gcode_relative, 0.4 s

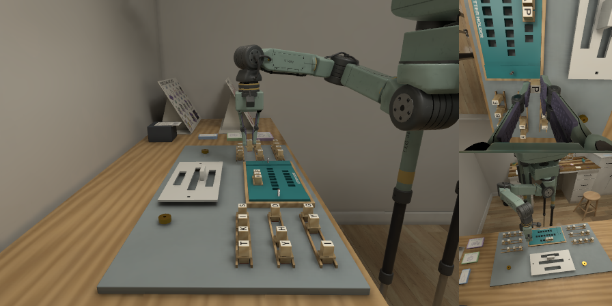R 581 -276 112, -2 -1 -100, 98 -22 -1, 17. Base. Camera 811 582 340, -18 -94 -30, -98 19 -2

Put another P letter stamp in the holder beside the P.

G91 G1 X6.9 Y83.9 Z-2.2 A0.1 B0.5 C0.0 S11.9
